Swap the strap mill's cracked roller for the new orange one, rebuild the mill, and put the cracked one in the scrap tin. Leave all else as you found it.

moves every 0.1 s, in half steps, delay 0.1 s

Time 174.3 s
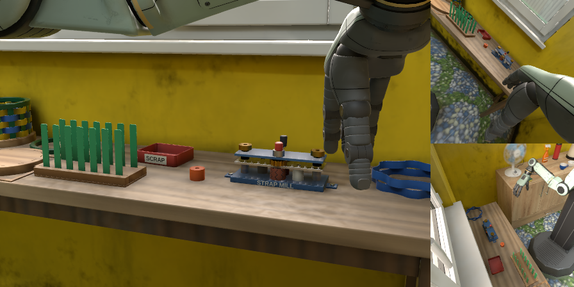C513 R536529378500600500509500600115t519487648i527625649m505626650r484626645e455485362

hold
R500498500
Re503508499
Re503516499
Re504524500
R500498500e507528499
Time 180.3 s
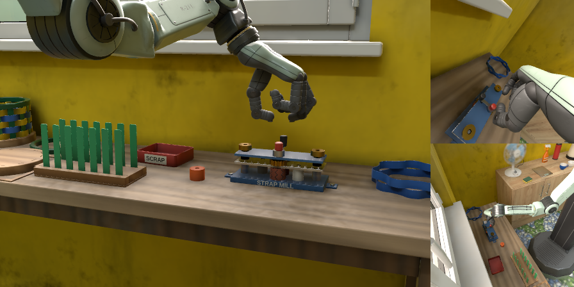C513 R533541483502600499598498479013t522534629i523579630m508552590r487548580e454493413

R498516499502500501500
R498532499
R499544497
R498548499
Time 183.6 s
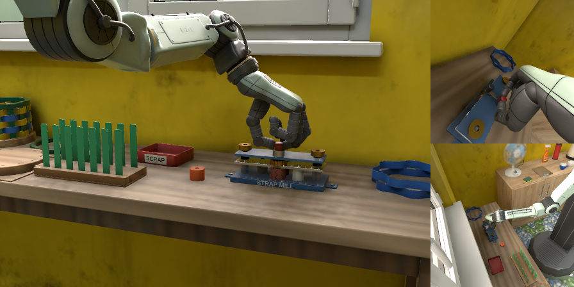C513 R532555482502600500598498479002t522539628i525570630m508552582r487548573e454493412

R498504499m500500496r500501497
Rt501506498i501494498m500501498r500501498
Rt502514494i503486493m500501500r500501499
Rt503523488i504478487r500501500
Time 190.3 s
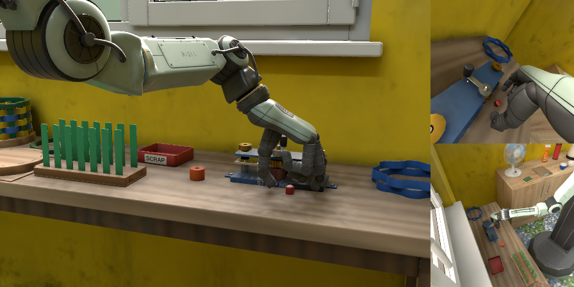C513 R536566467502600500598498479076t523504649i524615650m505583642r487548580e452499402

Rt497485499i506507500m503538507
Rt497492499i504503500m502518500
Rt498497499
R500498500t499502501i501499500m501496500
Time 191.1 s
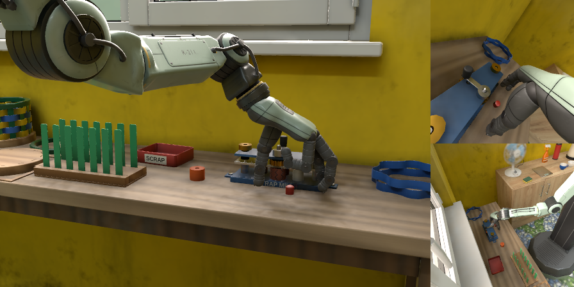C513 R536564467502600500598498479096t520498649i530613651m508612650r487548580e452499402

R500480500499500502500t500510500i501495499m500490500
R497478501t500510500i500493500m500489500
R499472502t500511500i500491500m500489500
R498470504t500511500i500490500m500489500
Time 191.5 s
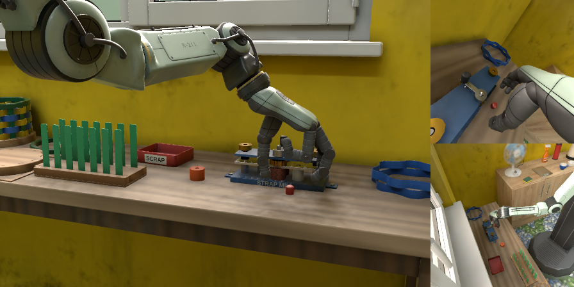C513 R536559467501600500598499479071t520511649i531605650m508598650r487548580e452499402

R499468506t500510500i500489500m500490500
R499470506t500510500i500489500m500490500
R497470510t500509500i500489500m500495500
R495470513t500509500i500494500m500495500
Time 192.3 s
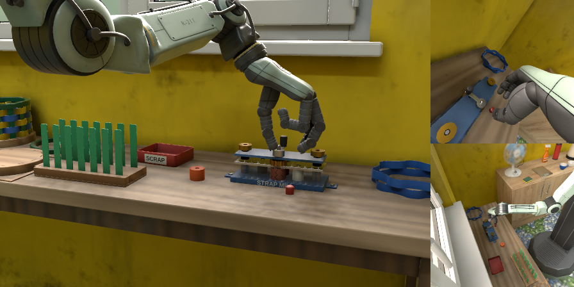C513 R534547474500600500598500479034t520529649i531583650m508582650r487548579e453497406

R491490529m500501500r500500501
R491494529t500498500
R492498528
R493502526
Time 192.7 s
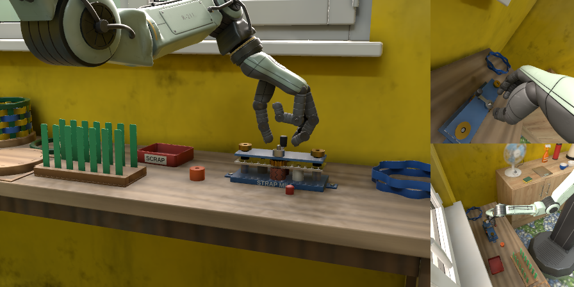C513 R532546480500600500598500479035t520529649i531583650m508583650r487548580e454494411

R494508520
R496512512
R499522506
R499528502r500500499
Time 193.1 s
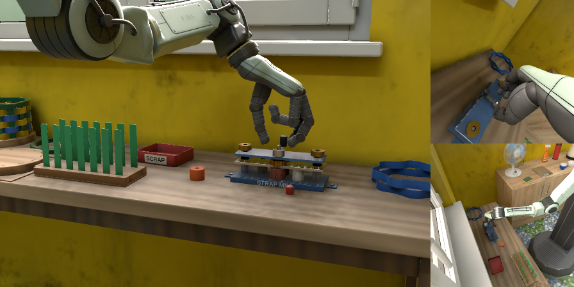C513 R532549483500600500598500479035t520529648i531583650m508583650r487548580e454493413

R498526499
R500516500
R500506500
hold
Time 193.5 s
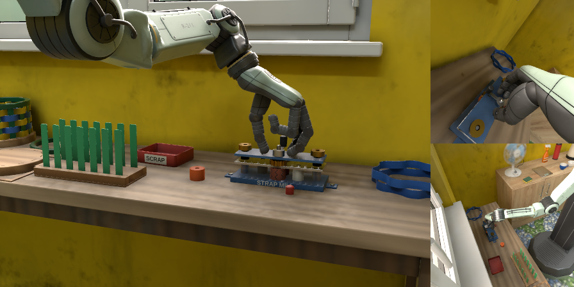C513 R532553483500600500598500479035t520529648i531583650m508583650r487548579e454493413

hold
R500500500t500503500i500495500m500497500
Rt500504500i500494500m500495500
Rt500504500i500494499m500495500
Rt500504500i500494499m500495500
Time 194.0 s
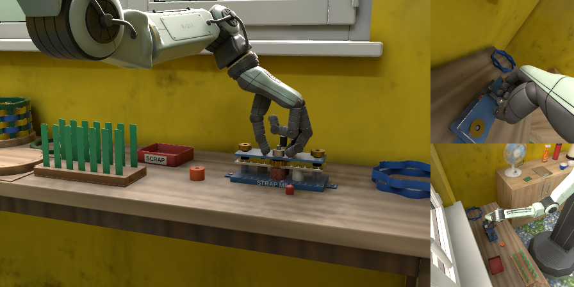C513 R532553483500600500598500479026t520532648i531577650m508579650r487548579e454493413

Rt500503500i500495500m500495500
Rt500503500m500495500
Rt500503500i500501500m500495500
Rt500504500m500495500
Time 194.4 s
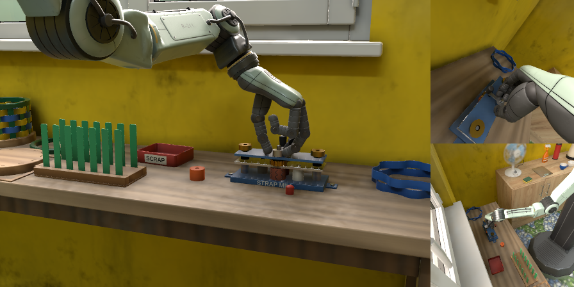C513 R532553483500600500598500479018t520536649i531574650m508573650r487548579e454493413

Rt500499500i500499500m500499500
Rt500503499i500496500m500499499
Rt500507498i499494499m500497498r500500497
Rt500508498m500496498r500500496
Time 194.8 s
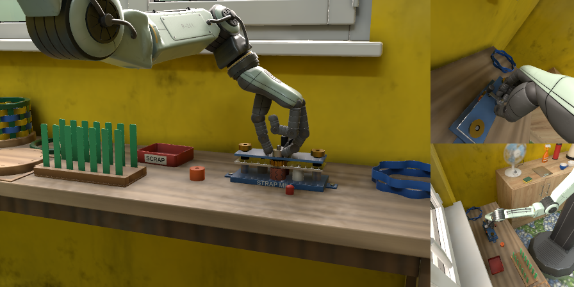C513 R532553483500600500598500479016t520537648i531573650m508572650r487548579e454493413

R500494500t500505499i499497499m500497499
R500484500r500500497
R498466499r500500497
R498448499r500500497
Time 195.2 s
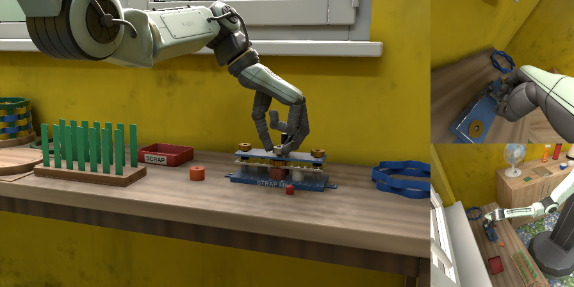C513 R532549483500600501598500479016t520537648i531573650m508572650r487548574e454493413

R487444511t500505499i499496499r500501497
R465452531500498500500t501507498r500501497
R445474548500496500500t501508498i499495498m500497498r500501497
R433504558499494502500m500496498r500501497
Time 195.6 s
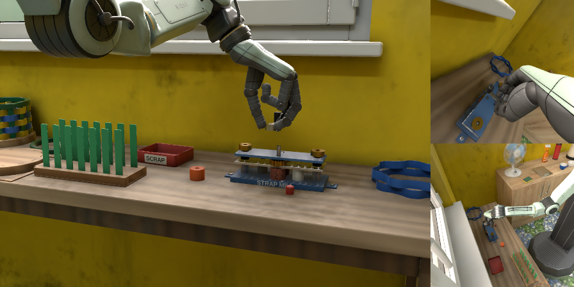C513 R525539489500600501598500480015t520538648i530573650m508571650r487549570e452492416

R431526563499492502500
R432536561500492500500t500508498m500497499r500502499
R433542558500494500500r500502499
R434546556500494500500
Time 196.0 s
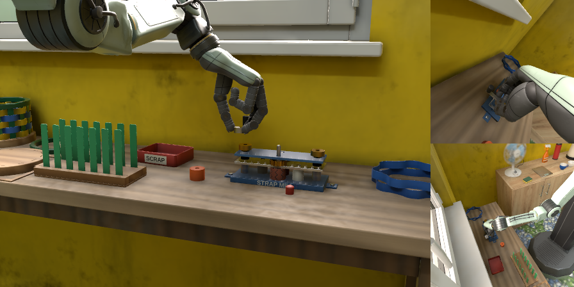C513 R509547503500600500599500485015t520538648i530572650m508571649r487552568e447489423

R442556551502494501500
R454566539502492501500
R469564524502492501500
R486552513
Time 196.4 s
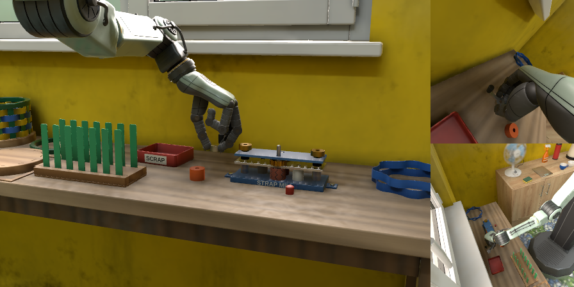C513 R499561512500600500600500491015t520538648i530572650m508571649r487552567e444485430

R498536504502498501500
R500522500500498500500
R501514498
R500510500t500505499i500497500m500499500
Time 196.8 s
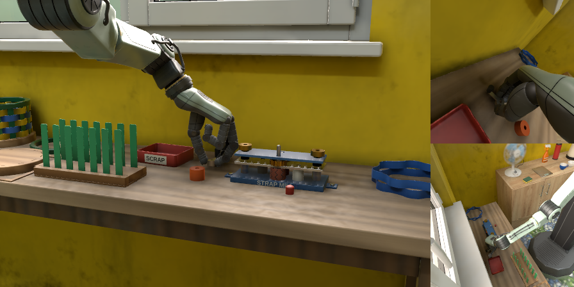C513 R498567512500600500600500492015t520538648i530572650m508571649r487552567e444483432

R500506500
Ri500496499
Rm500498499
hold
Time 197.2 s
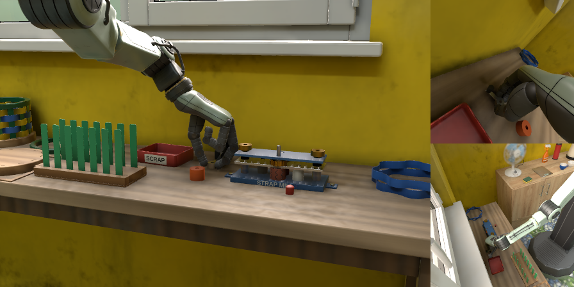C513 R498567512500600500600500492016t520537648i531572650m508572650r487552567e444483432

hold
Rt500503500i500499500m500499500
Rt500501500i500501500m500500501
Rt500499500m500501500
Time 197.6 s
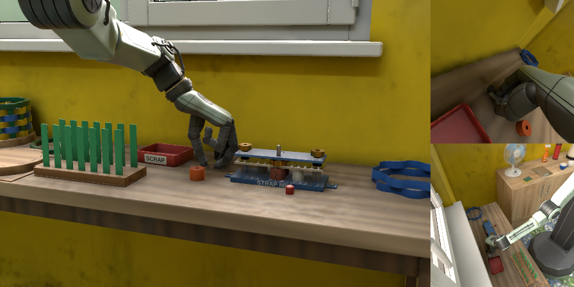C513 R498567512500600500600500492017t520537649i531573650m508572650r487552567e444483432

Ri500501500
Rt500499500i500501500m500501500
Rt500499500i500501500m500502500
Rt500495500i500506500m500506500r500500501
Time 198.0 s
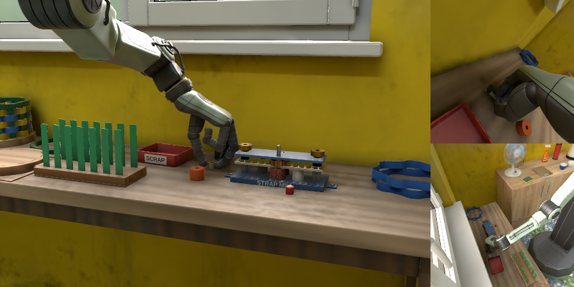C513 R498567512500600500600500492019t520536649i531574650m508574650r487552567e444483432

Rt500492500i500512500m500510500r500498505
Ri499509500r500499506
Rr500499506
Rt500500499r500499506
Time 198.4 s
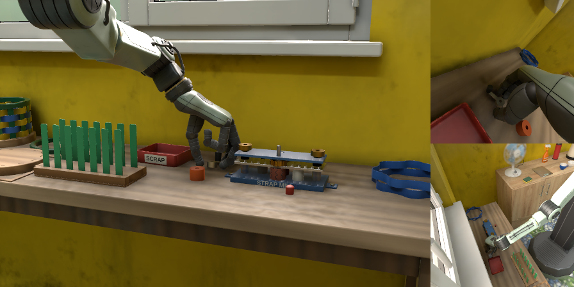C513 R498567512500600500600500492036t519528649i531584650m508583650r487551574e444483432

Rt500501500r500498505
Ri500499500r500498504
hold
Rr500500501
hold
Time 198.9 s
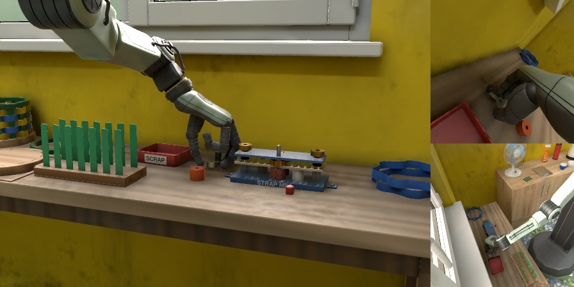C513 R498567512500600500600500492035t520529649i530583650m508583650r487548579e444483432

hold
R500484500
R501466498
R505446496500496500500
R509430491500490500500
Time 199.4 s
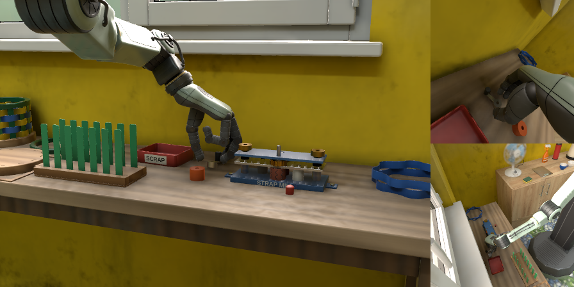C513 R499560512500600500600500493035t520529649i530583650m508583650r487548579e444486429

R522432475500486500500
R538442459500486500500
R550458447500484500500
R556474441500484500500
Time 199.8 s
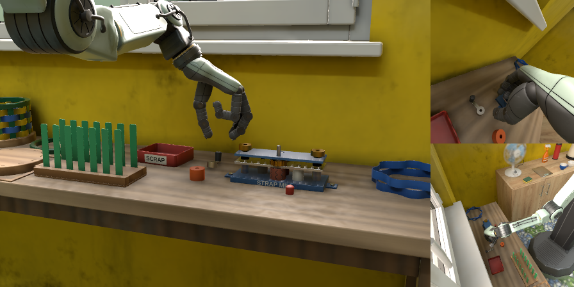C513 R506547504500600500600500505035t520529649i530583650m508583650r487548579e445493418

R552492444500486500500
R546508452500488500500
R528522472
R510532489
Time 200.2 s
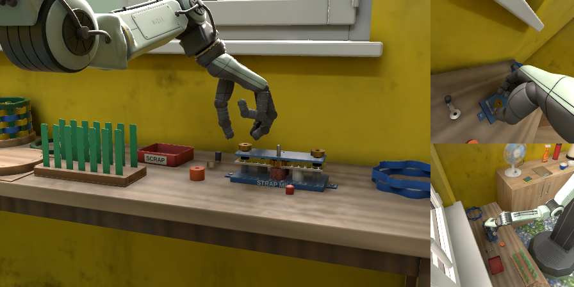C513 R516548494499600501599501513035t520529649i530583650m508583650r487548579e447497409

R500528500
R497518501
R498508499
hold
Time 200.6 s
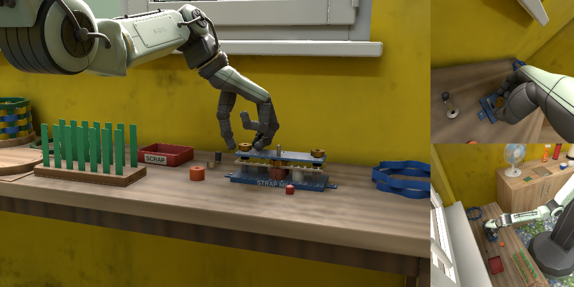C513 R515553494500600500599500513035t520529649i530583650m508583650r487548579e446497409

hold
hold
Rt500503500i500496500m500496500
Rt500505500i500495500m500495500
Ri500494500m500495500
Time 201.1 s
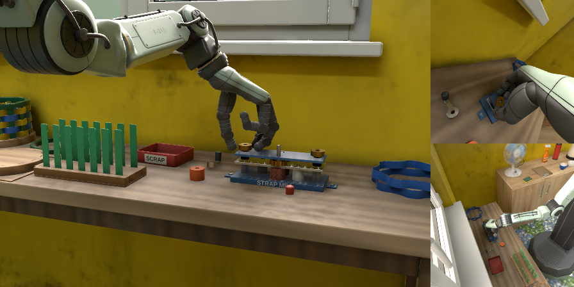C513 R516553494500600500599500513029t520532649i530580650m508580650r487548579e446497409

Rt500504500i500494500m500494500
Rt500504500i500494500m500494500
Rt500504500i500494500m500499500
Rt499500500i500499500m500498499
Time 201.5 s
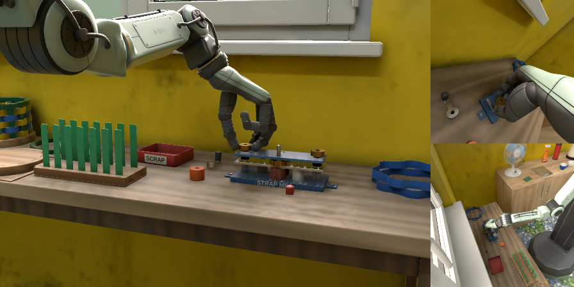C513 R516553494500600501599500513021t520535649i531574651m508576651r487548579e446497409

Rt501514496i499493497m499492496r500500499
Rt503527491i498487495m499485494r500500496
Rt503529489i498485494m499485493
R500498500500488500500i498485495m500485494r500500496
R500498500500462500500r500500497
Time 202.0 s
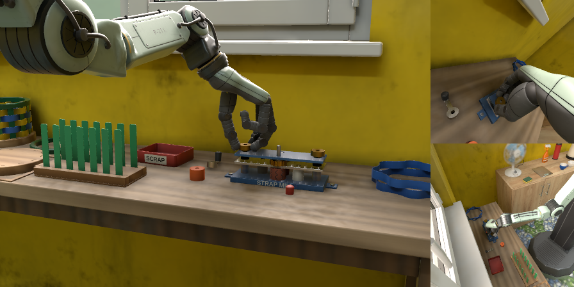C513 R515553494500600500599500514016t520538648i531573650m508574649r487549576e446498408

R500498500500444500500r500500497
R500498500500438500500t503530488i496484494m499484493r500501497
R501500503500440500500t504534486i496482493m499482492r500501497
R501500503502442501500t504537483i496480492m498480490r500501497
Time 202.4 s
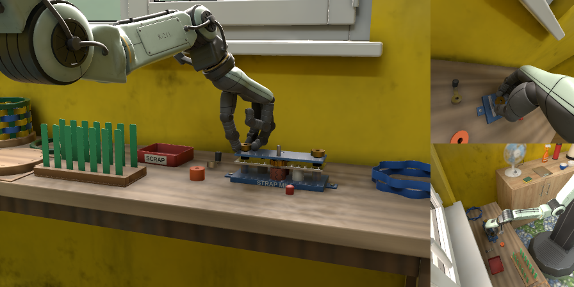C513 R516553493500600499585501553016t520538648i531572650m508574650r487549572e447500401

R500498500502442501500t505539482r500501497
R500498500500444500500
R501498503500444500500i496480492r500501498
R501498503502442501500
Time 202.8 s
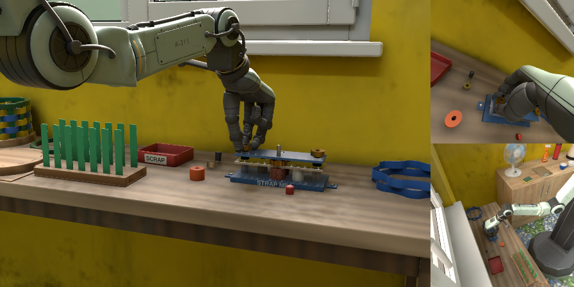C513 R515553493500600499554501584015t520538648i531572650m506572649r487550568e450500399

R502498501502442501500
R501498503500458500500
R501498503500482500500
Rt503539482i497479491m501483492r500501500
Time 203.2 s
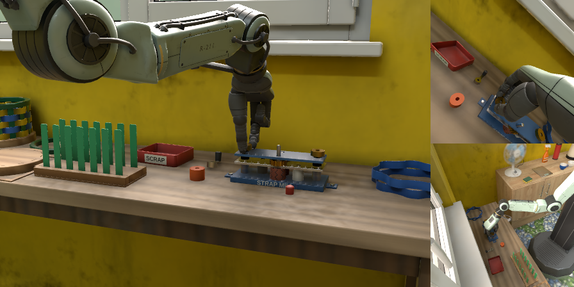C513 R516553493500600500522500598015t521538648i530572650m506572649r487551567e455498400

hold
Rt503537484i497480492m501484492
Rt501519494i498490497m501492497
Rt501500500i499500500m499500500r500499500
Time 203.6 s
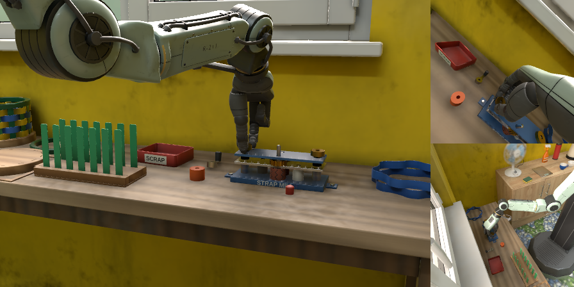C513 R516553493500600500521500598015t520538648i531572650m506572649r487552567e455498400

Ri499501500
Rt501500500m499500500
Ri500501499m500501499
Rt500500499i500502500m500502499
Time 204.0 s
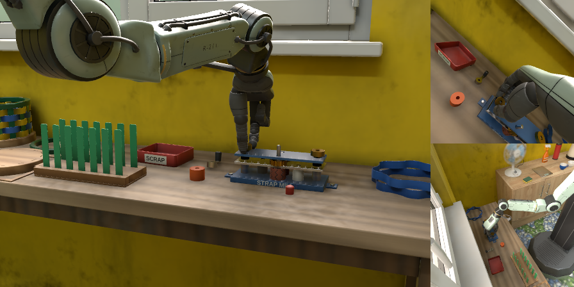C513 R516553494500600500521500598020t520535649i530574650m505573649r487551567e456498400

Rt500497499i500506500m500506500r500500501
Rt500495499i500508500m501508500r500498506
Rt500495500i500505500m502506501r500497508
Rt500498500r500498508
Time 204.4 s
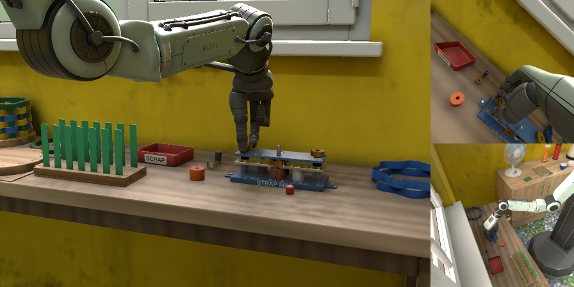C513 R516553494500600500521500598032t520530648i530581650m506581649r487549573e456498400

R474500507500502500500t500500501m502501501r500500506
R433498516500506500500m501500500
R448498527498508499500r500500502
R508500531500506500500
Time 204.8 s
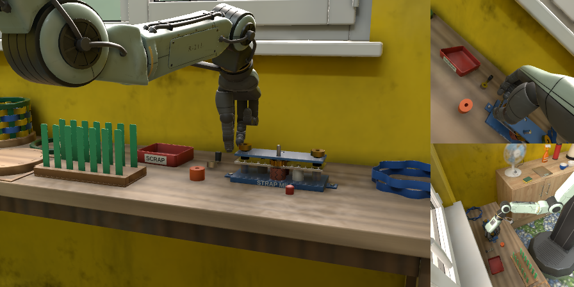C513 R507552497500600500525500597033t520530649i530582650m508582650r487548579e451500400

R565500518500506500500r500500501
R592502492500508500500
R582500464500508500500t497501500
R567500442501506498500t488504500
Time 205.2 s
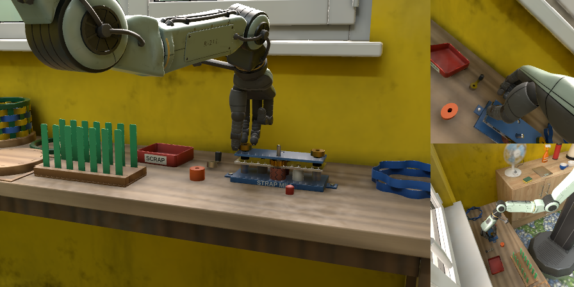C513 R520552496499600499530501595042t532520650i530582650m508582650r487548580e458496403

R526500446503506499500t488512498
R471504457500508500500t495504499
R428500487499506497500t497501500
R406498516499506497500
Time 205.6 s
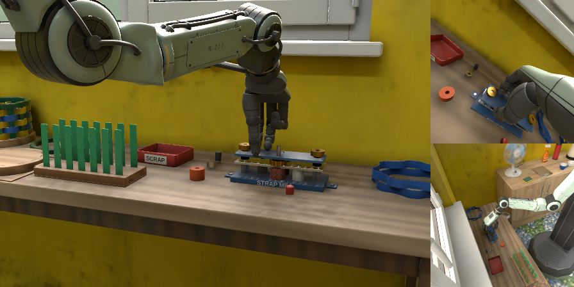C513 R519552488501600501536499593035t518531649i529588651m508582650r487548580e452501396

R411504541499506502500t501499500
R434506556498504504500i500489498
R484504552499504502500i500497500m501491498
R537498537500506500500i501500500m500498500
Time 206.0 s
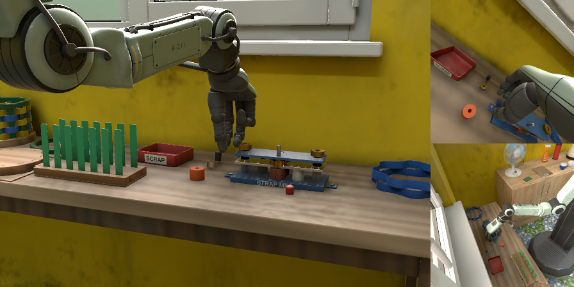C513 R507552499500600500540500591031t519530649i530580650m508582650r487548580e448500400

R572498509500508500500i500501500
R587498476502508501500i500501500m500501500
R574500451500506500500
R556500432499506497500t486505500
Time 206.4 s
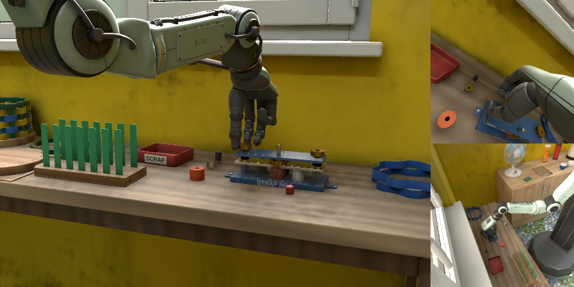C513 R521552495499600499546501589041t530521650i531581650m508581650r487548580e455497402

R518498444501506498500t488511498
R463504463500508500500t497503499
R424500498500508500500
R408500533500506500500t501499500
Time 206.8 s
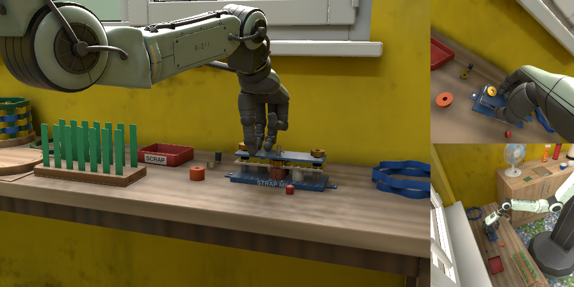C513 R518552487500600500552500585035t519531648i529589651m508582650r487548580e449502395

R418504556499504502500
R445504566499504502500i500489498
R493502553500504500500i500498500m501491498
R542498531500506500500m500498499
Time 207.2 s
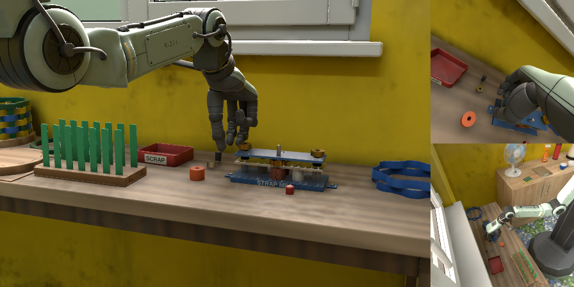C513 R507552500500600500555500583031t520531648i531581650m508582650r487548580e447500401

R574500496499508502500m499500500
R583498462502508501500m500501501
R564498439501506498500
R542500425499506497500
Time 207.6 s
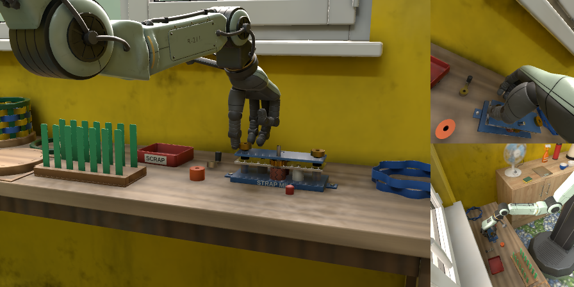C513 R521552494499600499560501580041t530522649i531581650m508582650r487548580e453499401

R508500441501506498500t486511499
R460504470500506500500t497503500
R426500511498506499500
R416500548498508499500t502499500
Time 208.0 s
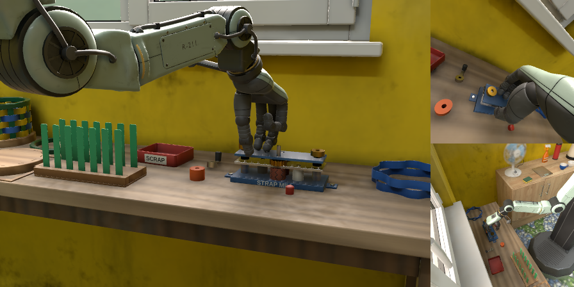C513 R517552487501600500565499576035t518531649i530588651m509582650r487548580e447503394

R430504569499506502500
R455504573499504502500i500489498
R499502554499504502500i500498499m500491497
R546498524502506501500m500498499
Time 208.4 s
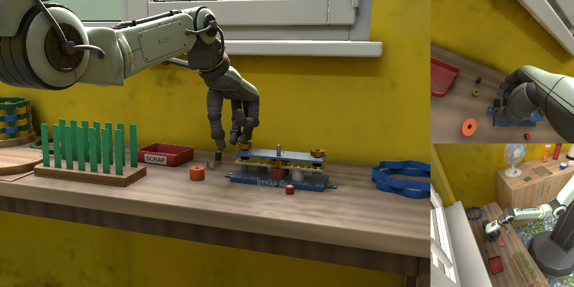C513 R508552501500600499568500573031t519531648i531580650m508582650r487548580e447500403

R572500484502508501500
R575500447500506500500
R553498429500506500500m500501500
R531500419499508497500t490504500
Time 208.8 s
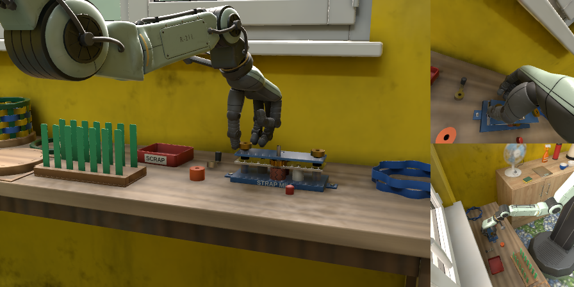C513 R521552493499600499572501569040t528522650i531581649m508581650r487548580e451499401

R496500444501508498500t489510498
R455502478500506500500t497503499
R429500523498506499500t498501500
R425500560498506499500
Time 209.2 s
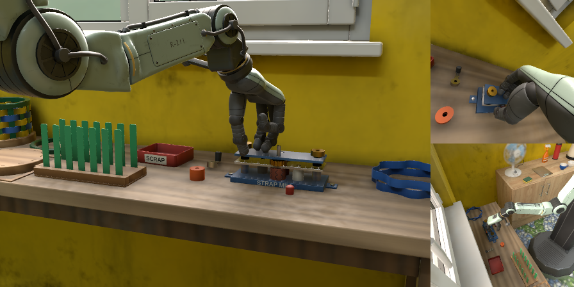C513 R516552487501600500577499564035t519531648i530588650m508582650r487548580e445503395

R440504579499504502500
R468504578499504502500t501500500i500490499
R509502552499506502500i500498500m500491498
R550498517502506501500m500498500
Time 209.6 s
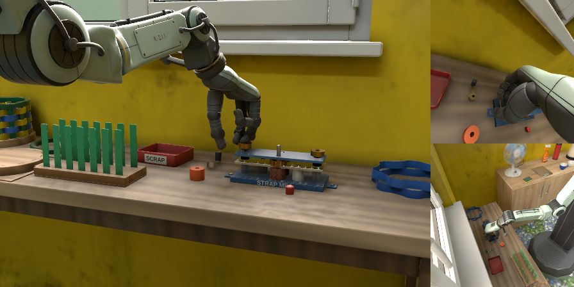C513 R510552502500600499580500560031t519531649i531581650m508582650r487548580e446499406

R569498473502506501500i500501500
R568498436502508501500
R540500419500508500500t498500500
R516502414497508496500
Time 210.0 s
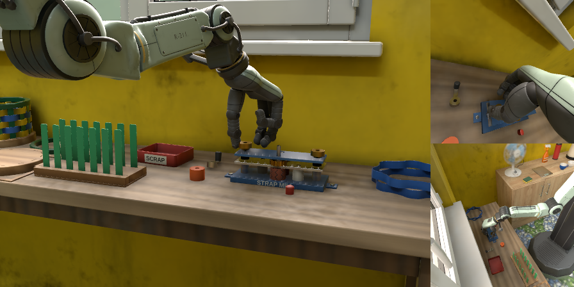C513 R521552492499600500583501556040t529522650i531582650m508581650r487548580e449500401

R487500443501506498500t488510498
R453502486500506500500t497503499
R437502534498506499500t500501500
R436502570498506499500t501499500
